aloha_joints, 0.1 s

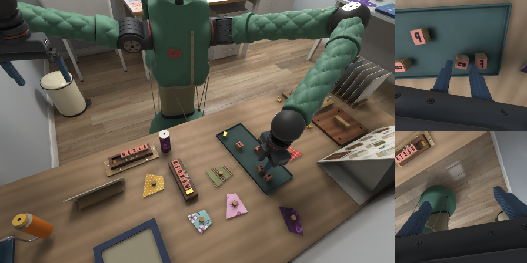R joints 161 74 -132 118 -63 106 -139, 537 -471 304, 0 0 -100, 0 -100 0, 110. L joints 119 38 -123 100 111 -73 147, 799 183 61, 0 0 -100, 100 7 0, 30. Torso joints 452. Base. Camera 1091 -162 673, -61 18 -78, 22 97 5
[2.083, 0.656, -2.142, 1.744, 1.933, -1.279, 2.563, 0.27, 2.816, 1.296, -2.306, 2.061, -1.094, 1.857, -2.425, 1.00, 0.452, 0.000, 0.000, 0.000]

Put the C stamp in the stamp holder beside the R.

[2.076, 0.654, -2.142, 1.745, 1.928, -1.275, 2.559, 0.27, 2.816, 1.296, -2.306, 2.061, -1.094, 1.857, -2.425, 1.00, 0.452, 0.000, 0.000, 0.000]
